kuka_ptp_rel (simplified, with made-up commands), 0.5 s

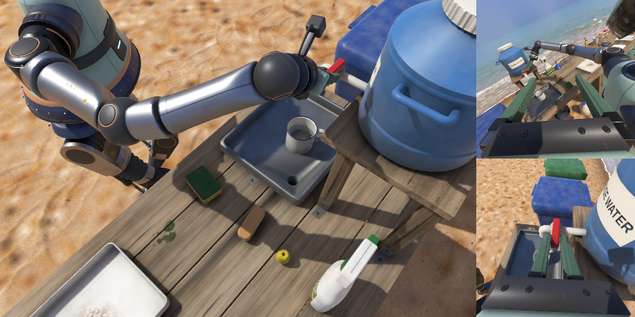R joints 92 44 -62 48 -72 72 -44, 668 -309 343, 57 59 -58, 72 -70 0, 19. L joints 83 46 -3 126 -61 82 9, 252 114 539, 26 -93 -25, -95 -20 -23, 80. Torso joints 350. Camera 478 -798 807, -1 54 -84, 100 -5 -4

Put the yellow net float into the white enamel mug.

R: PTP_REL {A1 0.19, A2 -0.36, A3 0.14, A4 -1.05, A5 0.48, A6 0.52, A7 -0.77}
R: GRIP(39.9)
L: PTP_REL {A1 -0.06, A2 0.08, A3 0.19, A4 0.04, A5 0.12, A6 0.03, A7 0.02}
